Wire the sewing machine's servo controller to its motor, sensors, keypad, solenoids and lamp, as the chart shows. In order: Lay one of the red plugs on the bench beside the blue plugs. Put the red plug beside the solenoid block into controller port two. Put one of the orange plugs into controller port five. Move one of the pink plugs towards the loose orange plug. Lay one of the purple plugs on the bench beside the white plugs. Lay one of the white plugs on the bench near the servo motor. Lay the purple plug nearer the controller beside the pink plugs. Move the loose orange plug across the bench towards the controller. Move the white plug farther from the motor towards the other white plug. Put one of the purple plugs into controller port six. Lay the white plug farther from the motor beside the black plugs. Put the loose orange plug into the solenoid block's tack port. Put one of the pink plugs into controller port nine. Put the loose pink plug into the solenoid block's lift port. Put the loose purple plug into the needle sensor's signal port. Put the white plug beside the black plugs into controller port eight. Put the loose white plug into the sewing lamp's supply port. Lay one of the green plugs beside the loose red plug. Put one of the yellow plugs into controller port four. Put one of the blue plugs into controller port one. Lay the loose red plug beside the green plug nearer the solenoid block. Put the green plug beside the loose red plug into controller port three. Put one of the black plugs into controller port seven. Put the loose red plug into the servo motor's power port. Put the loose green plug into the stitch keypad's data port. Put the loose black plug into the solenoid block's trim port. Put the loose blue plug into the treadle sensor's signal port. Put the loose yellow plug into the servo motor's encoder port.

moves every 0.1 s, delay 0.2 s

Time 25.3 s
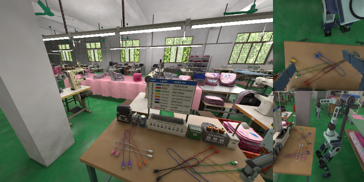C520 R605592294500600499400500500138e538511239 E500520

hold
R500497500
R500490500e500491500
R500483500e500482500
R500481500e500477501
R500485500e500482501
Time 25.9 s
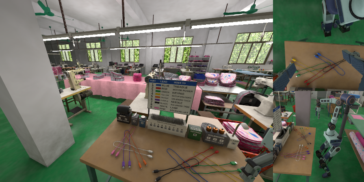C520 R605591294500600499400500500138e538513239 E500520

R500493500
hold
hold
hold
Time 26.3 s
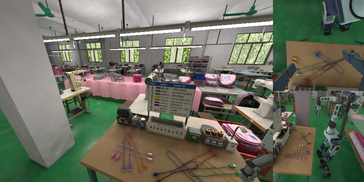C520 R605592294500600499400500500138e538511239 E500520

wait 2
R500499500e503500496
Re506501493
Re507502491
hold
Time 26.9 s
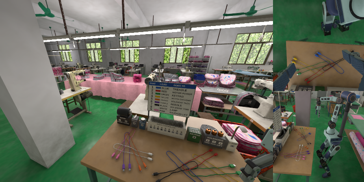C520 R605592294500600499400500500138e539512238 E500520

hold
hold
B500500498
B502500489
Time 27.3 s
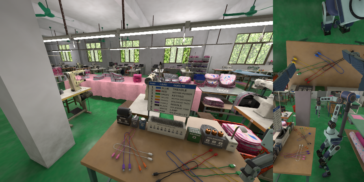C520 R605592294500600499400500500138e541512236 E500520

B505500474
B508500457
B510499443
B511499435
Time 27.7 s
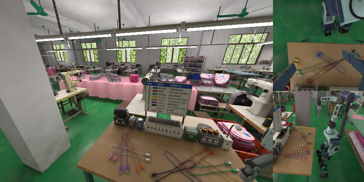C520 R605592294500600499400500500138e541512236 E500520

B511499435
B510499439
B509500449
B506500463
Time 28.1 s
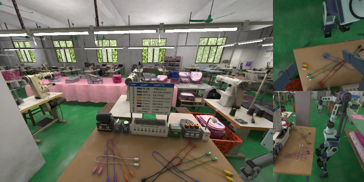C520 R605592294500600500400500500138e541512236 E500520

B503500481
hold
hold
hold
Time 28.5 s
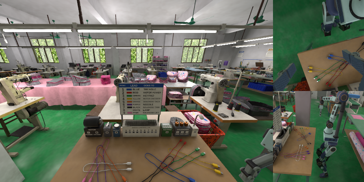C520 R605592294500600500400500500138e540512236 E500520

hold
hold
E496509
E487528
E478547
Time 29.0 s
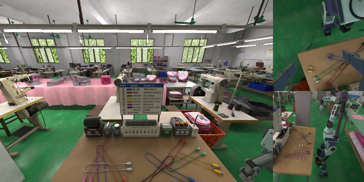C520 R605592294500600499400500500138e541512236 E500520

E476549
E483535
hold
hold
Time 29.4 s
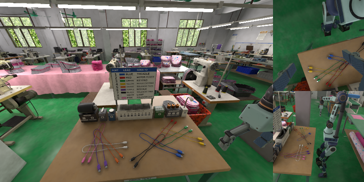C530 R599588303500600499400500491138e540508240 E495530

hold
hold
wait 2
R499508513501503500460
R498518528503506500460
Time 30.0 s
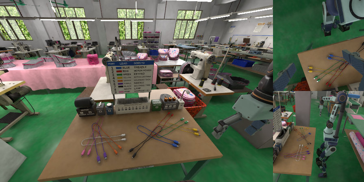C532 R598587305500600499401500490138e539507241 E494532

R497528544504509500460
R497533552505512500460
R496535555505513500460
R496536557506512499460
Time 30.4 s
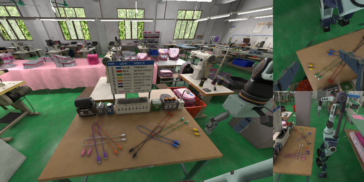C532 R597594316500600503400500498118e539506251 E494532

R497537558506512499460
R497536557507513499460
R497535556507513498470
R497535556506513498500
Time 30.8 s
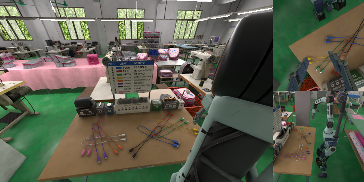C532 R595609340501600509401500516060e536507277 E494532

R496536558506513498500
R496536557507512497500
R496536557507512497500e492527546
R496536558506513497500
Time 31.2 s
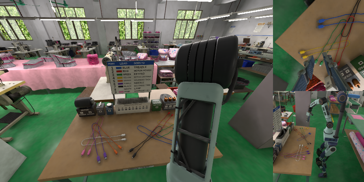C532 R594627367507598517407500537030e534517304 E494532

R496536558506513497500
R496536558506512497500
R496535556506512497500
R495534553506512497500
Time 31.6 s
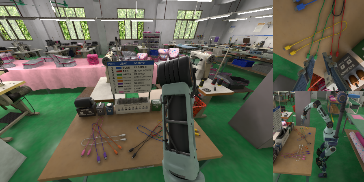C532 R592641389514597521414501552030e530529320 E494532

R496527543505509497500
R497518530504506498500
R499508516
hold
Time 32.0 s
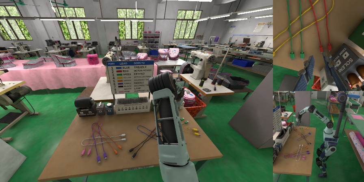C532 R591656412522594524425501566030e526549336 E494532

R500500501
hold
R500500500500500500500
hold
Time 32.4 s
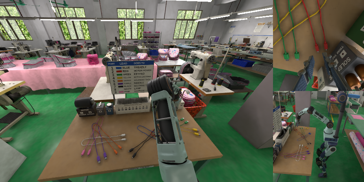C532 R591657415523594525426500567030e526550337 E494532

R501505500500501500500
R501516501500502500500
R502524501500502500500e500516509
R503527501500502500500
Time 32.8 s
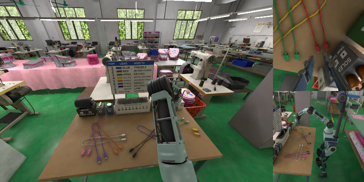C532 R591659415523594525427500568030e526550338 E494532

R502526500500502500497
R501521500
R501516500
R501514500
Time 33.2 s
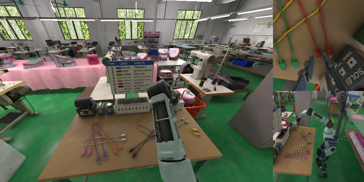C532 R592670416524594524429500570027e527558341 E494532

R500511500
R500505500
hold
hold
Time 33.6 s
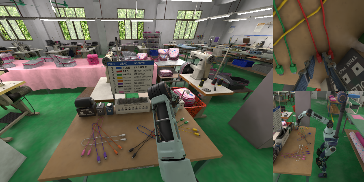C532 R592674416524594524429500570027e528561343 E494532

R499502500
R499500500500500500490
R500500500500500500490
R500500500500500500490
R500499500500500500481
hold
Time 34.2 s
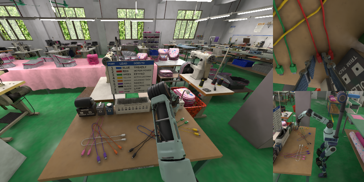C532 R592674416524594524429500570019e528560343 E494532

hold
hold
hold
hold
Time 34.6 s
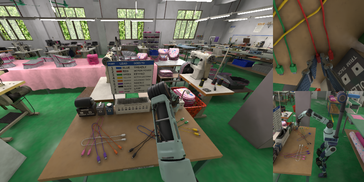C532 R592674416524594524429500570013e528560342 E494532

hold
R499486498500501500500
R497471494500504500500
R490460481501511500500
R484457469501519499500
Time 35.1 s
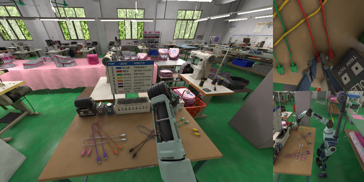C532 R592670415524594524429500571013e526556340 E494532

R480457460500524499500e450477477
R479461457499526499500
R479467452499528499500
R482476448498530500500
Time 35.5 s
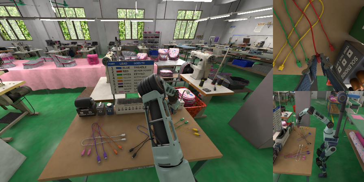C532 R586654403530593520448499585013e513547333 E494532

R497492447498532500500
R513508446499534500500
R524521452499531500500e497520513
R529527458499527500500e506524520
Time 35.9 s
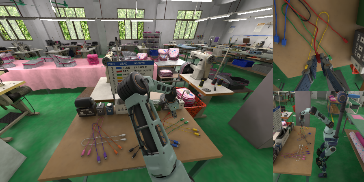C532 R581645379536593502496499600013e496544324 E494532

R526530465499522500500
R523531469500519500500
R520531473500517499500
R518531476500515500500
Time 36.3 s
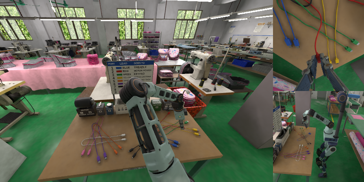C532 R591656361534593488533500594013e500553333 E494532

R513527482500511500500
R508521490500506500500
R503518495
R501515499
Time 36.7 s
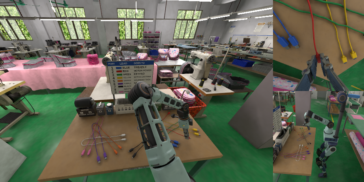C532 R598669352531593481551500586013e506561339 E494532

R500508500
hold
R499500500
hold
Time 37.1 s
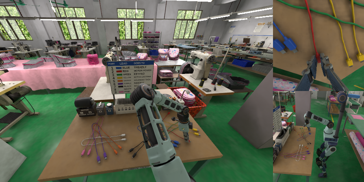C532 R599674352531593481552500585013e507563340 E494532

hold
hold
R500500500500501500510
R500500500500501500508
hold
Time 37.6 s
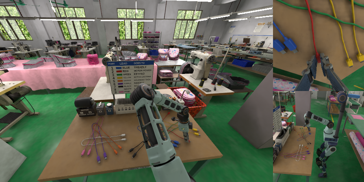C532 R599674352531593481552500585013e507563340 E494532

hold
R498492501
R493478501500499500500
R489467509500495500509e483484487
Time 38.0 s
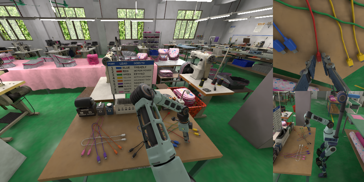C532 R599674352530593481553500585021e507563340 E494532

R487464523500489500500
R487469541500481500500
R488479555500473500500
R490486564500468500500
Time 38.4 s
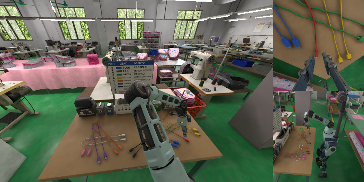C532 R594660359533593485542500591030e501556335 E494532

R490488567500466501500
R490490567500467501500e515497504
R490494567500466500500e517502507
R489501567501466501500e523505510
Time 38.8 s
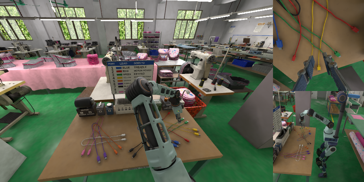C532 R589653386535594501496500600030e503552333 E494532

R490508565501467501500
R491512556501471501500
R493513544501478501500
R496509525502487501500
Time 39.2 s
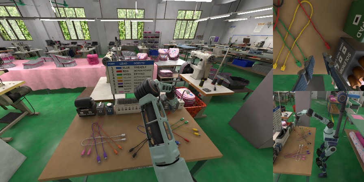C532 R585654414530594516449501586030e512555338 E494532

R498504511502494500500
hold
hold
hold
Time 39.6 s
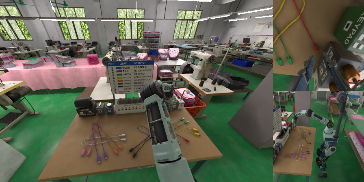C532 R583657424526594522435500576030e519559341 E494532

R503515498500497500500
R505530496500495500500
R505535495500496500500
R504528497500497500500
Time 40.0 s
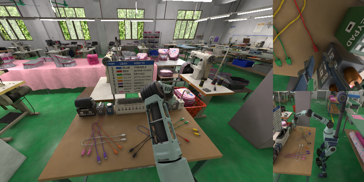C532 R584661423526594523433500574030e520559341 E494532

R501522499
R500520499
R500511500
hold
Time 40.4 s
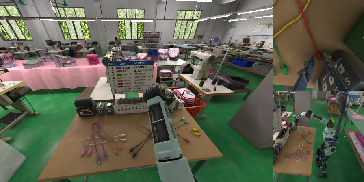C532 R585673422525594524430500572030e523564343 E494532

hold
R500501500
R500500500500500501490
R500500500500500500490
R500500500500500500472
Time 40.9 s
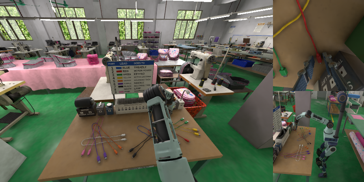C532 R585674422525594524430500572030e523565344 E494532

hold
R500499500
hold
hold
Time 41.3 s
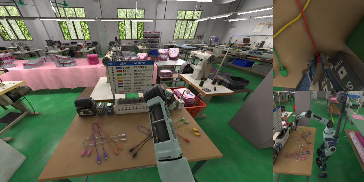C532 R585674422525594524431500572013e523565344 E494532

hold
hold
R499486499500498500500
R496471496500496500500
R487458487500490500500e491462481
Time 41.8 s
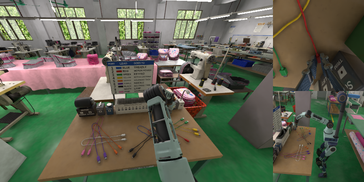C532 R585674422525594524431500572013e523565344 E494532

R476454479500484500500
R463458477499481500500
R452467478499481500500
R443482482499485500500
